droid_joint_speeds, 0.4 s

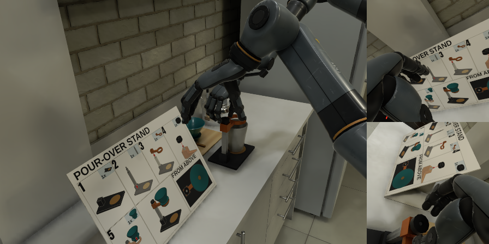R joints 110 66 -128 113 92 -13 15, 589 -137 1017, 3 0 -100, 65 76 2, 43, tips 17 16 124, 26 76 125, 6 76 125, -15 76 121. L joints 45 57 -25 123 52 -97 53, 574 195 1182, 0 0 -100, -100 0 0, 96, tips 17 13 122, 29 -106 123, 6 -107 125, -18 -107 121. Torso joints 729. Base. Camera 491 783 1466, 23 -86 -45, -97 -23 -5

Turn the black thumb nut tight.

[-0.77, 0.05, 1.14, -0.47, 1.19, -0.93, -2.11, 0.55, 0.000, 0.000, 0.000, 0.000, 0.000, 0.000, 0.000, 0.000, 0.000, 0.000, 0.000, 0.000, -0.01, 0.01, 0.01, 0.00, 0.00, 0.01, -0.01, 0.00, 0.000, 0.000, 0.000, 0.000, 0.000, 0.000, 0.000, 0.000, 0.000, 0.000, 0.000, 0.000, 0.000, 0.000, 0.000, 0.000]
